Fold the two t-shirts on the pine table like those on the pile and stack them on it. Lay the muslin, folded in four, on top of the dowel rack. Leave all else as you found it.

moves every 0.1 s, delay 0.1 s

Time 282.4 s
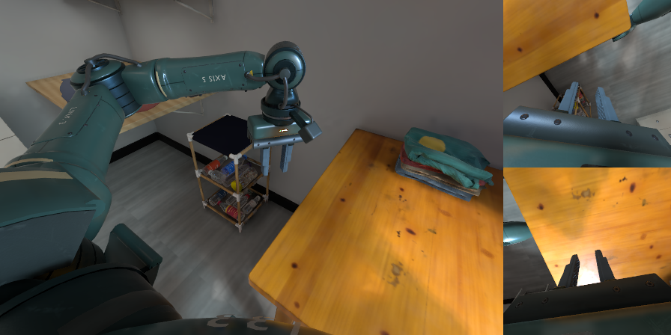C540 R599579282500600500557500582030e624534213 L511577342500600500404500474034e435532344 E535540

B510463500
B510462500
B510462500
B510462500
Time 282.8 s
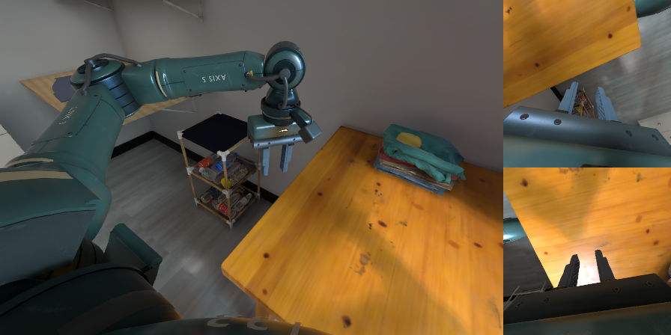C540 R599579282500600500557500582030e623534213 L511577342500600500404500474034e435532344 E535540

B510462500
B509462500
B509463500
B509463500
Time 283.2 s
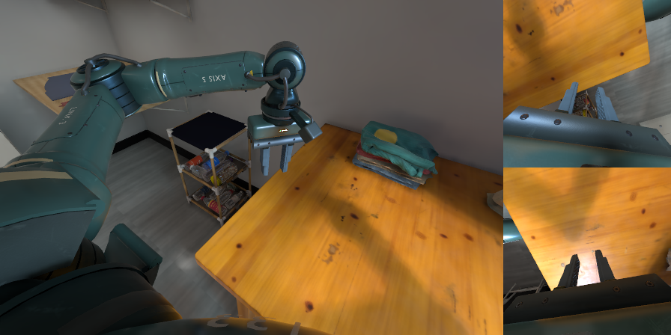C540 R599579282500600500557500582030e623534213 L511577342500600500404500474034e435532344 E535540

B509465500
B508468500
B508471501
B507473501
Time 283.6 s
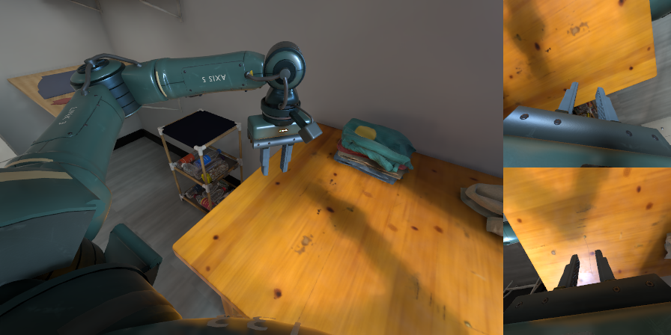C540 R599579282500600500557500582030e624534213 L511577342500600500404500474034e435532344 E535540

B506475500
B505478500
B505482500
B504486500
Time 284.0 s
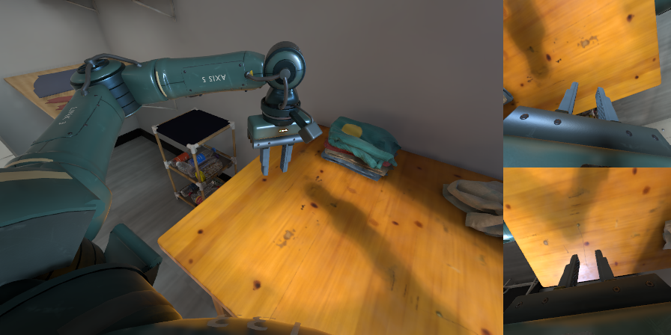C540 R599579282500600500557500582030e624534213 L511577342500600500404500474034e436532344 E535540

B503490500
B502493500
hold
hold
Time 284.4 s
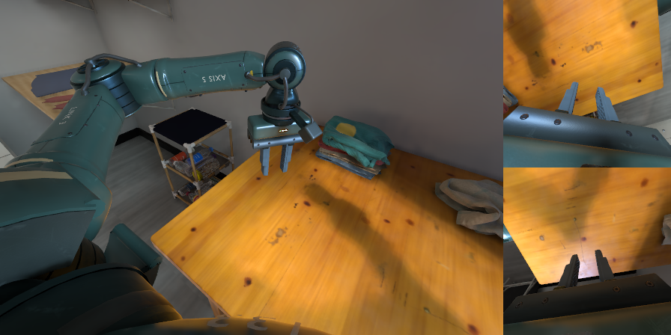C540 R599579282500600500557500582030e625534212 L511577342500600500404500474034e436532343 E535540

hold
E495500
E474503
E442506
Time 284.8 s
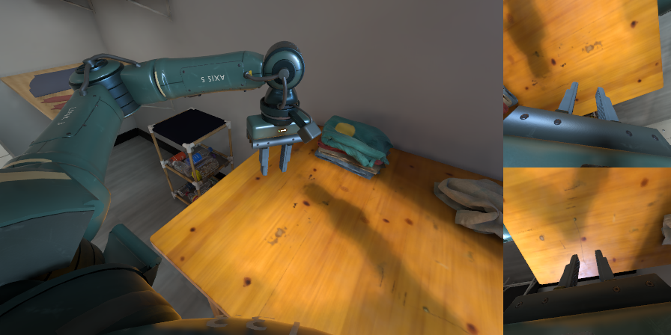C540 R598579283500600500556500583030e626534214 L510577342500600500404500472034e435532343 E534540

E411510
E394512
E395512
E417510
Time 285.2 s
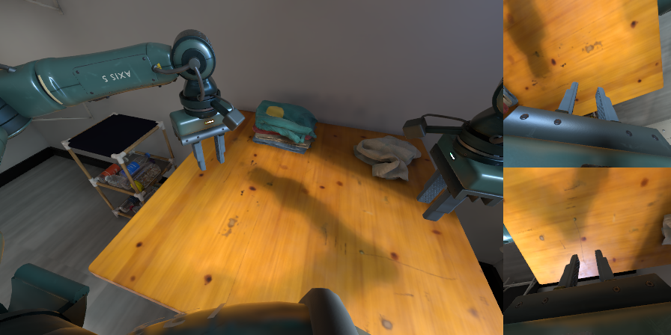C542 R573578315500600500523500597030e624533261 L470576339500600500420500440034e400531313 E513542

E449506
hold
hold
hold
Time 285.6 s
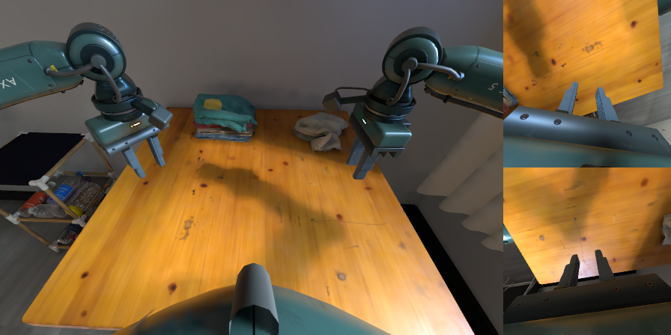C544 R552577330500600500500500600030e614533289 L446576330500600500436500423034e384531289 E500544

hold
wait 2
R504502510502492499504
R508503520504485498500
R510504524504482497500
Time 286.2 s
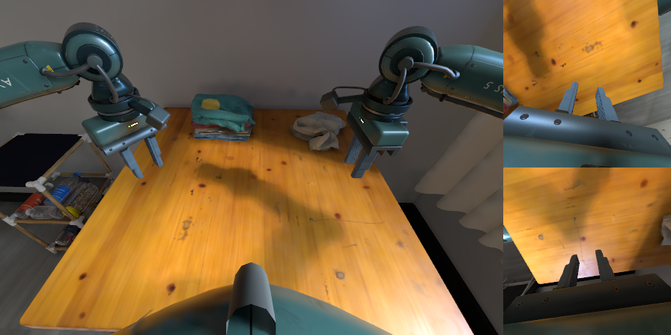C544 R552577332500600501495499600034e613533290 L446576330500600500436500423034e384531288 E500544

R510505524505481497500
R509505524505481498500
R509504523505482498500
R509503523505482497500
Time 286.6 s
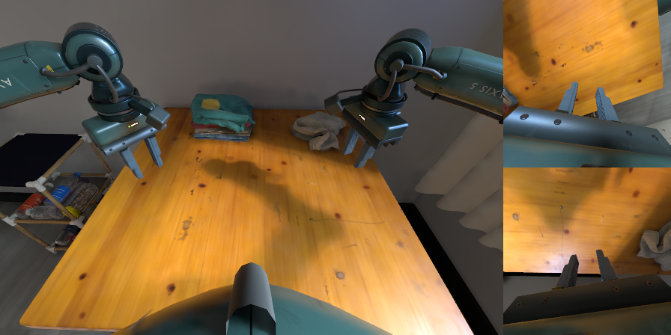C544 R556580343503600508468493594034e612534291 L446576330500600500436500423034e384531288 E500544

R510504524505482497500
R510504524505481497500
R510504524505481498500
R509504523505482498500
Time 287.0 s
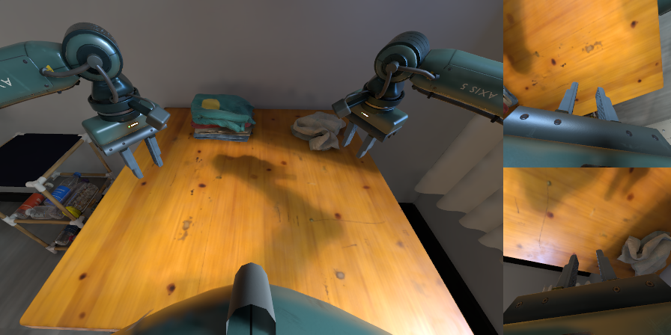C544 R560581353503599516443489581034e612535291 L446576330500600500436500423034e384531288 E500544

R509505523505482497500
R508507524505482496500
R508509524505482496500
R508513525505482495500
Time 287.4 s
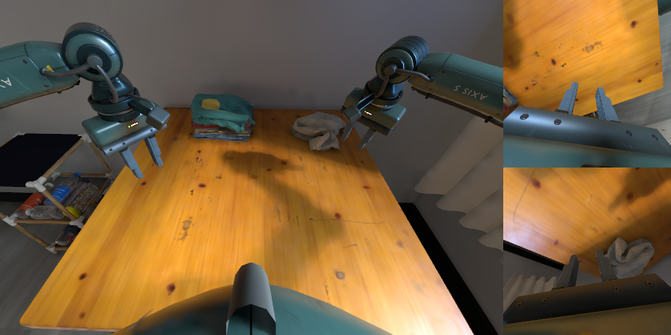C544 R564584363502597523423487562034e611536292 L446576330500600500436500423034e384531288 E500544

R508516526505482494500
R507518526505483494500
R507518525505483494500
R507518525505483494500
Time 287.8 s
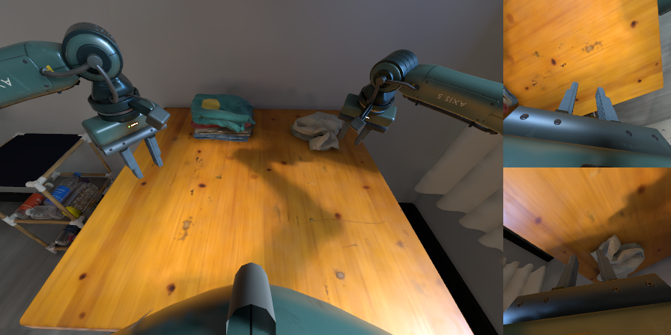C544 R568590374502595530408490538034e608539295 L446576330500600500436500423034e384531288 E500544

R507518525505482494500
R507518525505482494500
R507517523505484494500
R504511515504490496500
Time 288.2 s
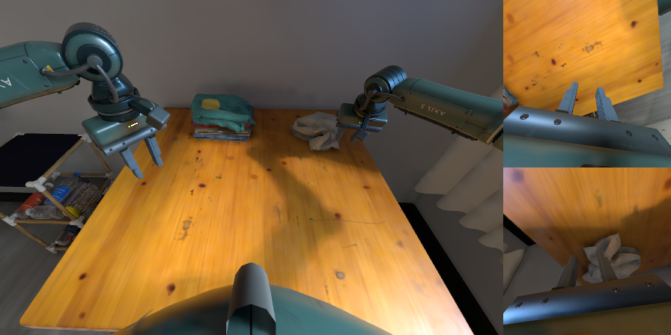C544 R571598385502593537401497512034e604543298 L446576330500600500436500423034e384531288 E500544

hold
hold
hold
R500506504500500500495
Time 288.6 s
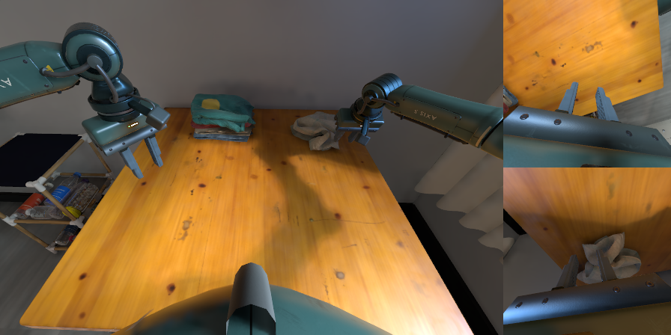C544 R572601389501591541400500503034e603544299 L446576330500600500436500423034e384531288 E500544

R500513509
R500516511
R501515511
R501514508
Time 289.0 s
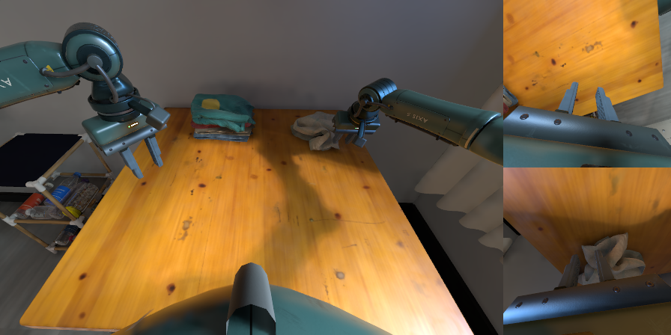C544 R572605392501591541400500503029e600546301 L446576330500600500436500423034e384531288 E500544

R501513506
R501510505
R500509503
R499509502
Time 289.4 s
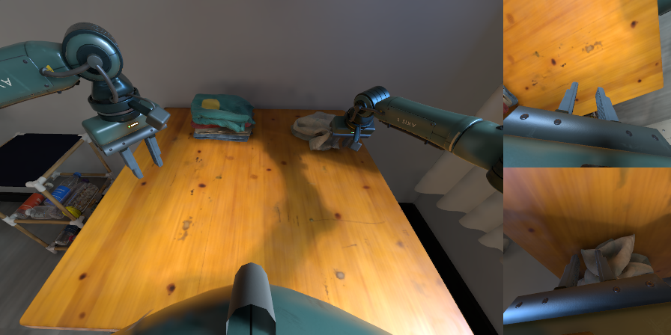C544 R572611395501591541400500503029e597549303 L446576330500600500436500423034e384531288 E500544

R500509502
hold
hold
R500500500
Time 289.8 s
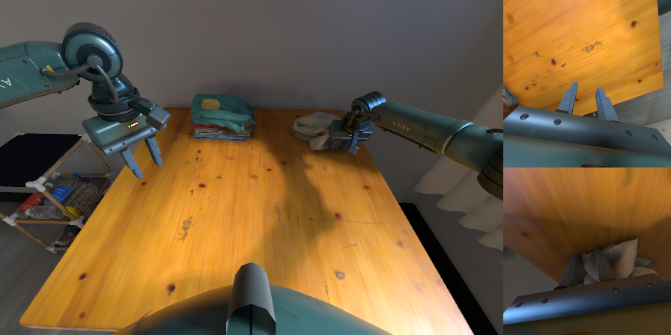C544 R572614396501591541400500503029e595551303 L446576330500600500436500423034e384531288 E500544

hold
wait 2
R499500500500500500494
hold
R500500500500500500494
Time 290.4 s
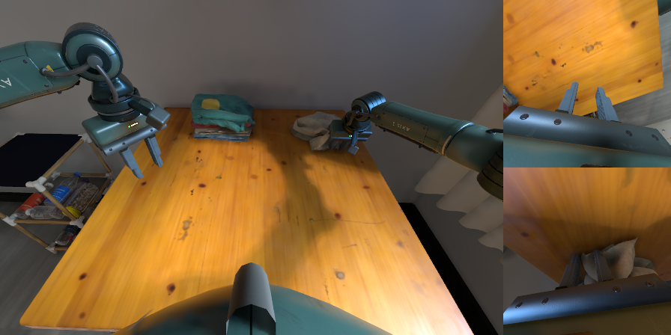C544 R572614396501591541400500503023e595551303 L446576330500600500436500423034e384531288 E500544

R500500500500500500494
R500500500500500500494
R500500500500500500494
R500500500500500500495
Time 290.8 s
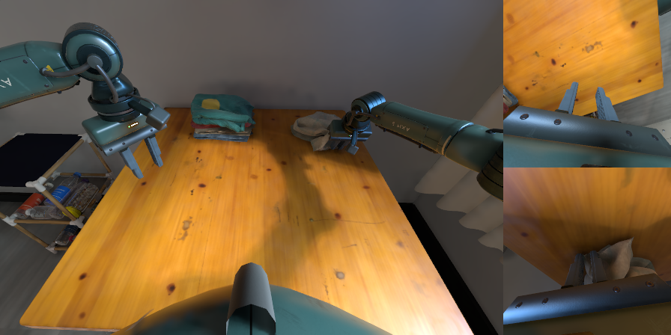C544 R572614396501591541400500503011e595551303 L446576330500600500436500423034e384531288 E500544

R500500500500500500497
R500500500500500500497
R500500500500500500497
hold
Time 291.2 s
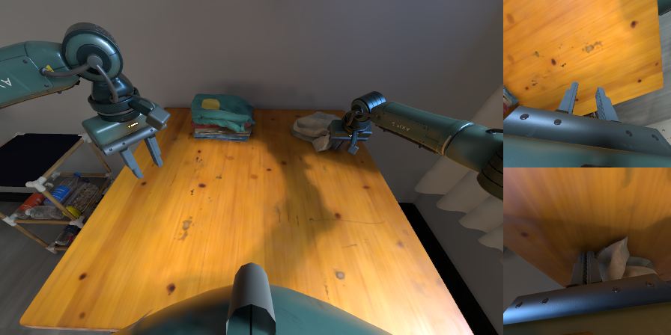C544 R572614396501591541400500503002e595551303 L446576330500600500436500423034e384531288 E500544

hold
hold
R500501500500500500497
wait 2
R499500500500500500504
